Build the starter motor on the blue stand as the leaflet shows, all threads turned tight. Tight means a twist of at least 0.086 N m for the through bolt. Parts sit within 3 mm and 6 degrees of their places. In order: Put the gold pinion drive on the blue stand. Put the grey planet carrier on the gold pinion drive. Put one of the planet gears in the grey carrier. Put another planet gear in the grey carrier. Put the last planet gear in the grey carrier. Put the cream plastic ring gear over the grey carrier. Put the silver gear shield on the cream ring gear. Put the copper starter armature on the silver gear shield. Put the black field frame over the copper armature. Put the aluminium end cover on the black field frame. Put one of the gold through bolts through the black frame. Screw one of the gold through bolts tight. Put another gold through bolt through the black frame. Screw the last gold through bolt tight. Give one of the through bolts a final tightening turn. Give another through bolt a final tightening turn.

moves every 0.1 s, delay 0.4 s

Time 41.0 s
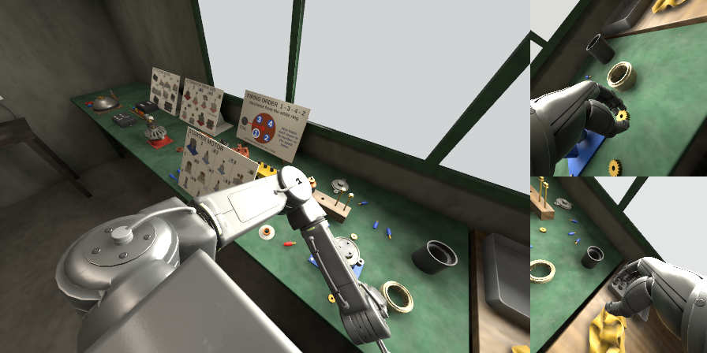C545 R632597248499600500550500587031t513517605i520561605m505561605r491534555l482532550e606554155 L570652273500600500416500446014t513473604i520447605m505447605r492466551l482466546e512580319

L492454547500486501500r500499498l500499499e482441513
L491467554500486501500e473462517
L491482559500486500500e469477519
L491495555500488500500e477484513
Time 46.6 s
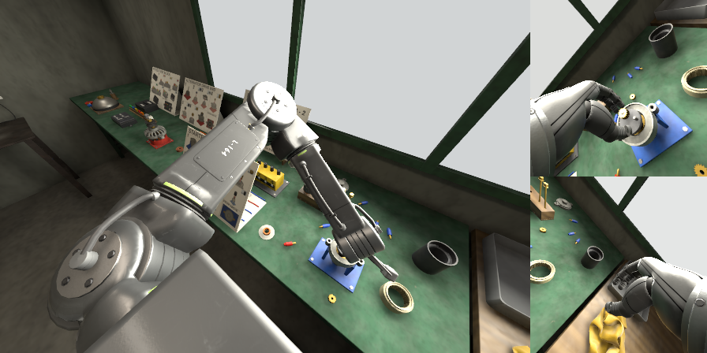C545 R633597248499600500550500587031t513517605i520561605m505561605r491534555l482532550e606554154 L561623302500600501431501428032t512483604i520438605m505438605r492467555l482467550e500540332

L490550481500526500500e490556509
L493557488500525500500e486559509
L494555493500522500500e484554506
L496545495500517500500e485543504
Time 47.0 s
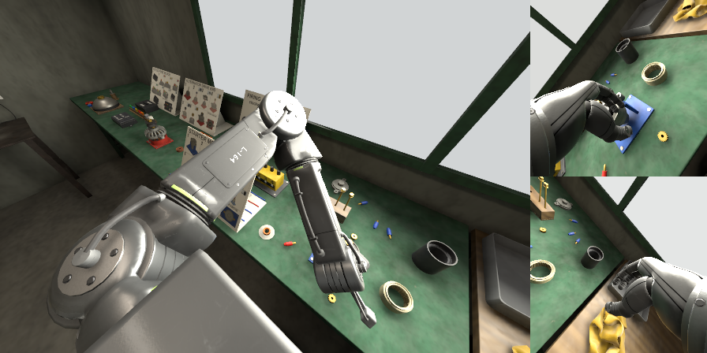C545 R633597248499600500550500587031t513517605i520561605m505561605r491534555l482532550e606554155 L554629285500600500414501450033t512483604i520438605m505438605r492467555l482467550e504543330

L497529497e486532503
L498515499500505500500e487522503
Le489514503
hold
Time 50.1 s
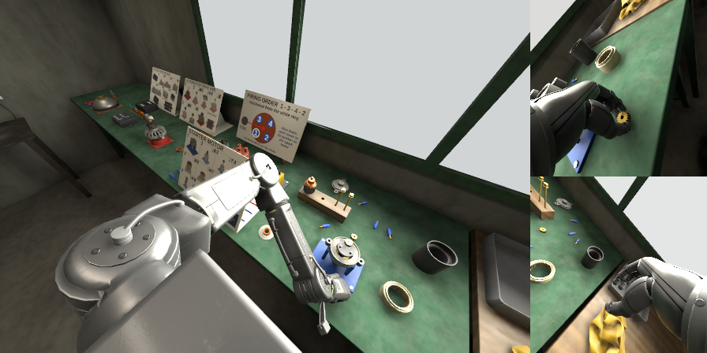C545 R633597248499600500550500587031t513517605i520561605m505561605r491534555l482532550e606554155 L552662280500600500402500481017t513477604i520446605m505448605r492466555l482467550e493580331

L501449502500496500500t501491498i499506499m500505499r499500498l500500498e502467510
L501439504500494500500t501490497i499507498m500505498r499500498l500500498e501460511
L502433506500492500500t501488497r500500498e500457510
L505435513500491500500t501486495i499508497m500506497r500500498l500500498e497454510
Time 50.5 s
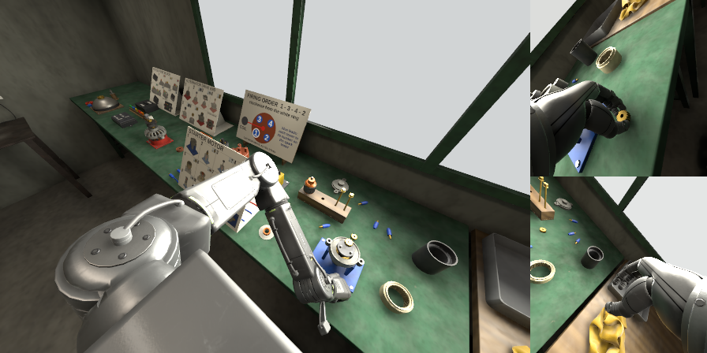C545 R633597248499600500550500587031t513517605i520561605m505561605r491534555l482532550e606554154 L551660280500600500402500481015t513474604i520446605m505447605r492466552l483467548e493579332

L511440523500491500500t501486496r500499498e492454510
L518453535500491500500l500499499e488460509
L524470546500491500500m499505498r500499499l500499499e487471507
L525485548500492500500
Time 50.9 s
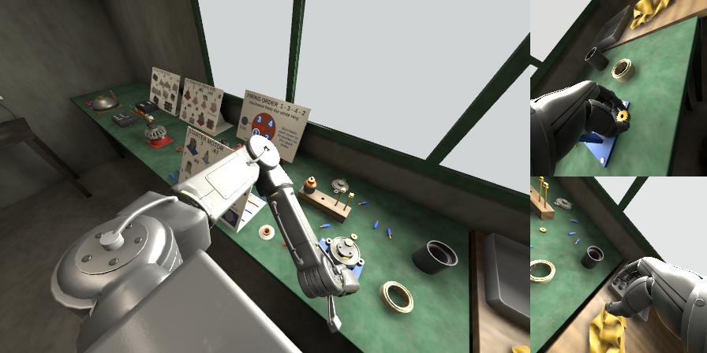C545 R633597248499600500550500587031t513517605i520561605m505561605r491534555l482532550e606554154 L552643281500600500403500476014t513474604i520447605m505448605r492466550l482467545e493568335

L522494543500493500500
L516497531r500499499l500499499
L508499518
L503499508
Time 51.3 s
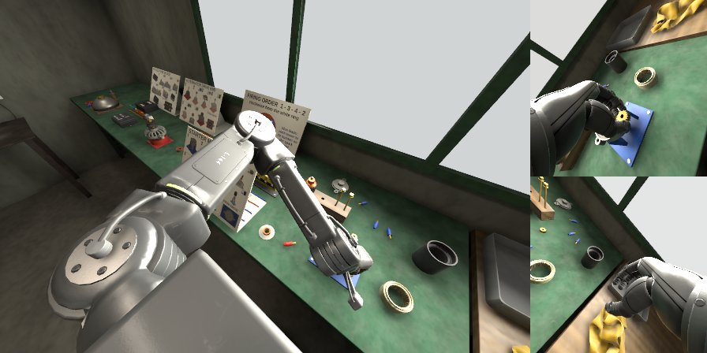C545 R633597248499600500550500587031t513517605i520561605m505561605r491534555l482532550e606554155 L557626291500600500406500466014t513474604i520447605m505448605r492465548l482466544e490555338

hold
hold
hold
hold
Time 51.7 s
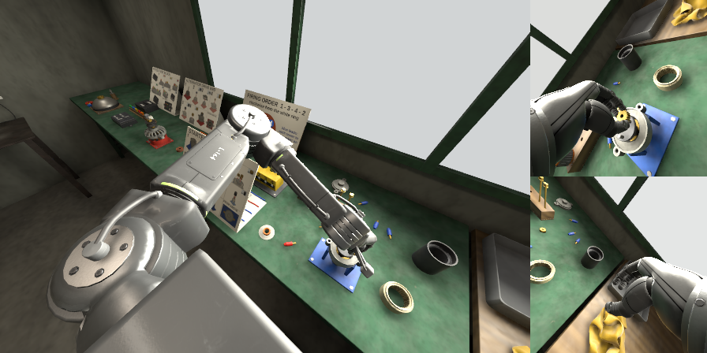C545 R633597248499600500550500587031t513517605i520561605m505561605r491534555l482532550e606554154 L564625302500600500408500461013t512473604i520447605m505448605r492464547l482465543e488553339

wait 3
L497502500
L496506499
L496509499
L497512499
L498513500
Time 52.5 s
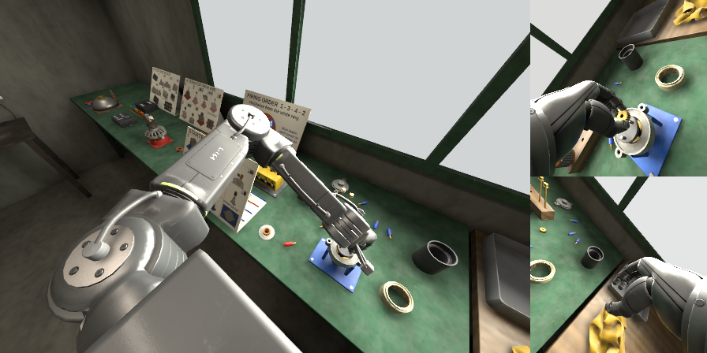C545 R633597248499600500550500587031t513517605i520561605m505561605r491534555l482532550e606554154 L564625303500600500408500460013t512473604i520447605m505448605r492464547l482465543e488553339

L498513500e504507498
L498509500t503487496
L499505500
hold
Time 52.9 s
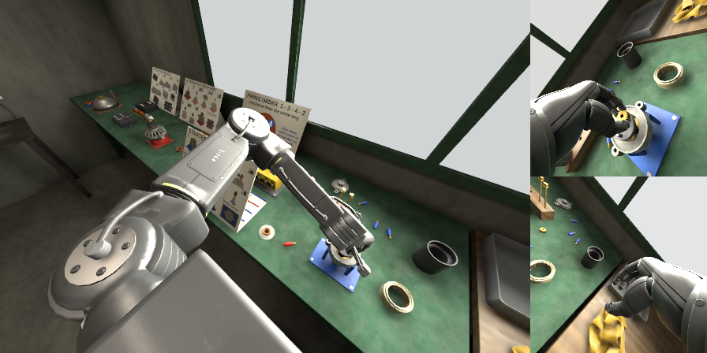C545 R633597248499600500550500587031t513517605i520561605m505561605r491534555l482532550e606554154 L563628303500600500408500460013t512473604i520447605m505448605r492464547l482465543e488555339

L499500500
Li498509497m501504499
hold
hold
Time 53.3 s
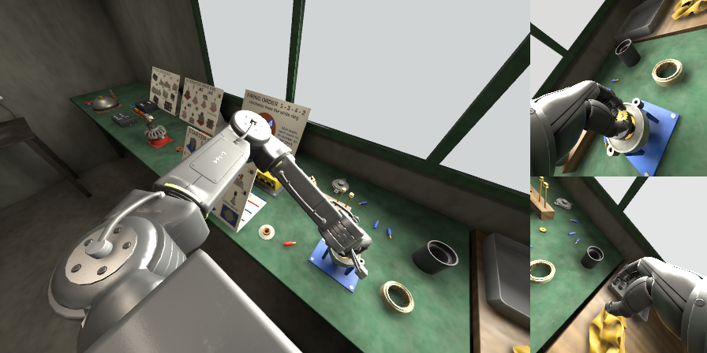C545 R633597248499600500550500587031t513517605i520561605m505561605r491534555l482532550e606554154 L563631303500600500408500460013t513473604i520447605m505448605r492464547l482465543e488556339

Lt500493498i499504499m500502499
Lt499500500i501500500m499500500
Lt500501500i500499500m499499500
Lt500502500i500498500m500498500
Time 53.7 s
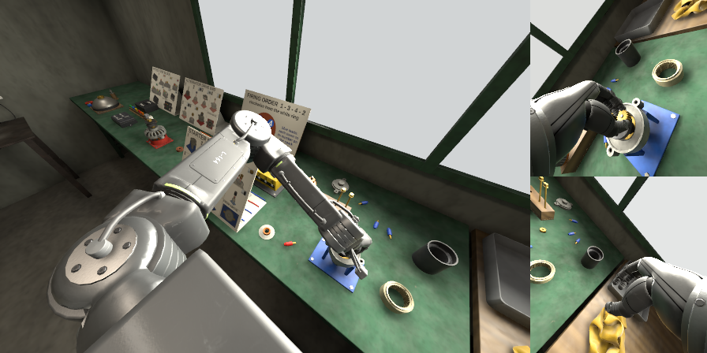C545 R633597248499600500550500587031t513517605i520561605m505561605r491534555l482532550e606554154 L563631303500600500408500460014t513474604i520446605m505448605r492464547l482465543e488556338

Lt500502500i500498500m500498500
Lt500503500i500497500m500497500
Lt500503500i500497500m500497500
Lt500503500i500498500m500497500r500500501l500500502
Lr500502505l500501503
Ll500502505
L498496500m500499500r500501503
L498491500r500500502l500500503
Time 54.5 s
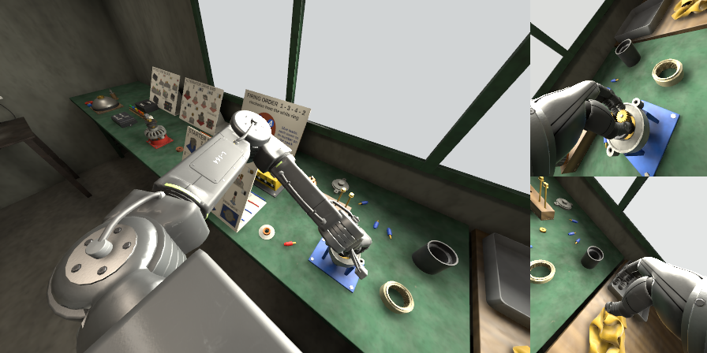C545 R633597248499600500550500587031t513517605i520561605m505561605r491534555l482532550e606554154 L563631303500600500408500460022t513478604i520443605m505444605r492464547l482465543e488556338

L499484500r500500502l501500501
L499478500l501500501
L499479499r500500502l501500501
L499485499l500500501
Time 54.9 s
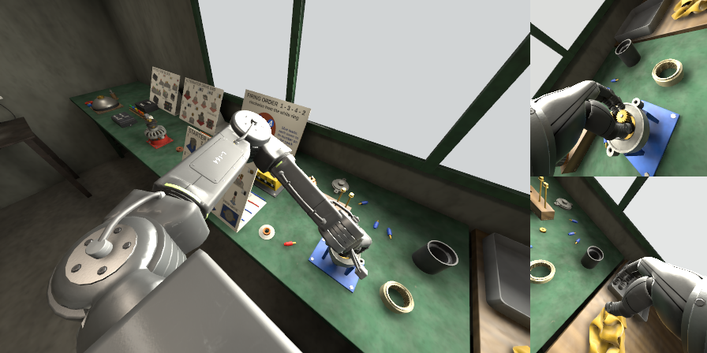C545 R633597248499600500550500587031t513517605i520561605m505561605r491534555l482532550e606554154 L563631303500600500408500460025t513479604i520442605m505442605r492466552l482467547e488556339

Lr500500502l500500501
hold
hold
L498500500
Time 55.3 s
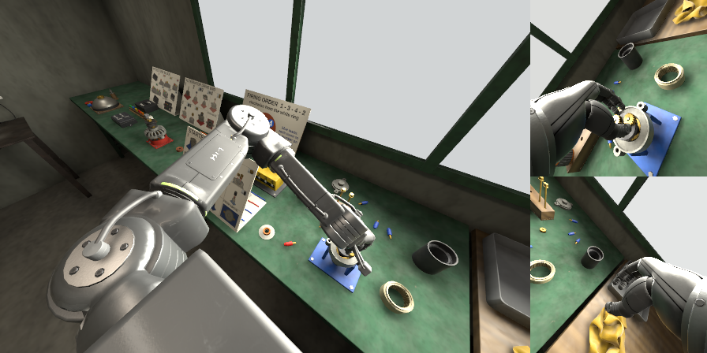C545 R633597248499600500550500587031t513517605i520561605m505561605r491534555l482532550e606554154 L563625303500600500408500460025t513479604i520442605m505442605r492466554l482467549e487553339

R497500501t500499499i500501500m500501500 L497499501
R493506510500496499500t500499499 L490495507500499500500
R487514521500492499500t500499500 L482490515500498500500e479491506
R479523535500487500500m500501500 L470484526500496500500e463485509
R472530546500483500500 L461479534500495500500e449481510
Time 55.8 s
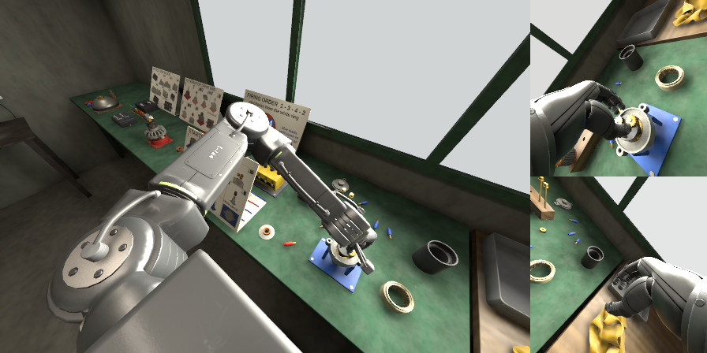C545 R633597248499600500550500587031t513518605i520561605m505561605r491534555l482532550e606554154 L563623303500600500408500460025t513479604i520442605m505442605r492466556l482467550e487551339

R468534553501481500500 L454476539500494500500e439479508
R467536556501479500500e524491559 L452474541500494500500
R466537556501479500500e521495564 L451473542500494500500
R467537556501479500500 L451473542500494501500
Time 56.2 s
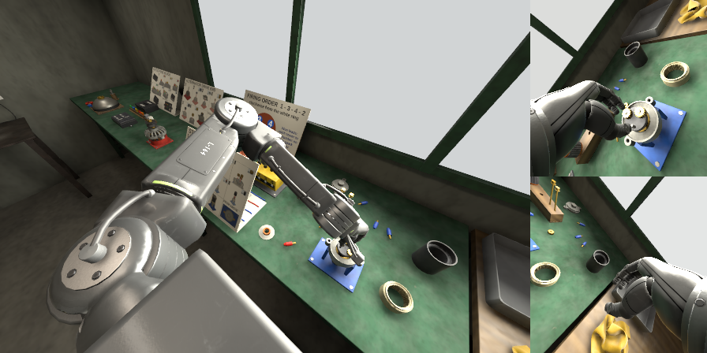C545 R629602256500600500542500591033t512516604i520562605m505562605r491534555l482532550e608552159 L558620308500600500409500458025t513479604i520442605m505442605r492466556l482467550e481550341

R467537556501479500500 L451472541500494501500
R466537557501479500500 L451473541500494501500
R466538557501479500500 L451473541500494500500
R466538557501479500500 L451473542500495500500e436504476
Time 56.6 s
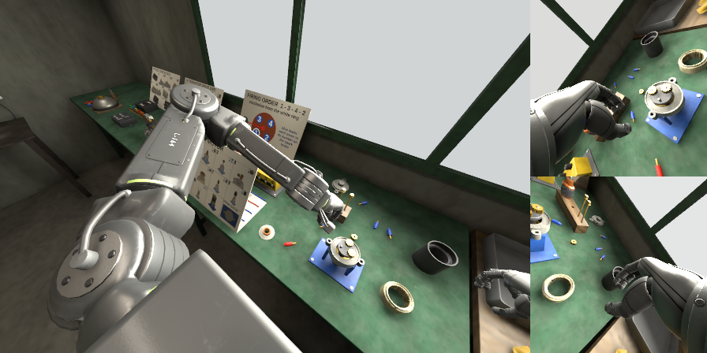C545 R619613273500600499520501598033t512517604i520562605m505562605r491534555l482532550e616547176 L543612321501600500412501452025t513479604i520442605m505442605r492466556l482467550e461543342

R467537556501479500500 L451473542500495500500e443508474
R467537556501479500500 L451473542500494501500e447510473
R468537556501479500500 L452473541500494501500
R468537557502479500500 L452474541500494501500
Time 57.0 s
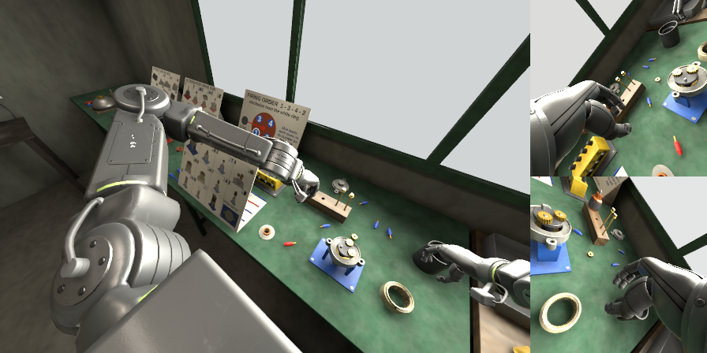C545 R609626291500600499497501600033t512517604i520562605m505562605r491534555l482532550e620549198 L528603334501600500416501446025t513479604i520442605m505442605r492466556l482467550e438542338

R468537556502479500500 L453474540500494500500
R469536554502480500500 L454474539500494500500
R473531545502483500500 L461478532
R479523535502487500500 L470482525500496501500
